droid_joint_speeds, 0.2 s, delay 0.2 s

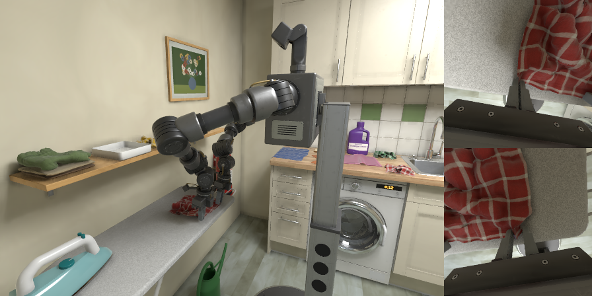R joints 68 -13 -117 82 -61 -28 3, 392 79 904, 17 7 -98, 3 -100 -7, 21. L joints 71 40 -124 113 -41 -37 -28, 389 259 903, 17 -7 -98, 0 -100 7, 2. Torso joints 947. Base. Camera -136 1072 1451, 44 -87 -23, -89 -45 -1

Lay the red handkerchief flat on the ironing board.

[0.03, -0.04, 0.01, 0.03, -0.11, -0.01, 0.09, 0.75, 0.00, 0.01, 0.00, 0.00, 0.01, 0.00, -0.01, 1.00, 0.000, 0.000, 0.000, 0.00]
